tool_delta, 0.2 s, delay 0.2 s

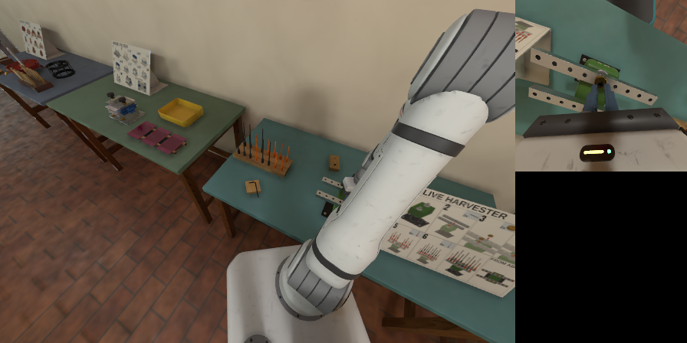R 358 643 364, 0 100 0, -100 0 3, 12. Base. Camera 808, 0 79 62, 100 0 0

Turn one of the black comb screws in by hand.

R523498500500499500500 B500500500
